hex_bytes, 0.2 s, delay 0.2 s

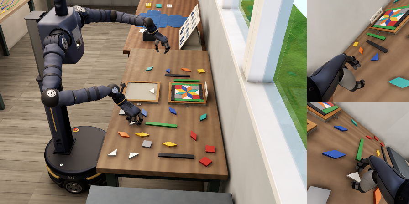R -108 1081 1329, 0 100 0, 95 0 -31, 37, tips 15 21 124, 24 73 125, 6 73 125, -10 40 66, -22 39 59. L 61 983 2007, 1 100 0, -95 1 32, 42, tips 15 -18 124, 24 -75 125, 6 -75 125, -10 -40 66, -22 -39 59. Base. Camera 1095, 0 58 81, 100 0 0

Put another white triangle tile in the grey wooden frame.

800800800800800800B908008107FB8007EB8008007EA800800800800800800800800800800800800800901800800800800800800800800800800800800800800800800800800
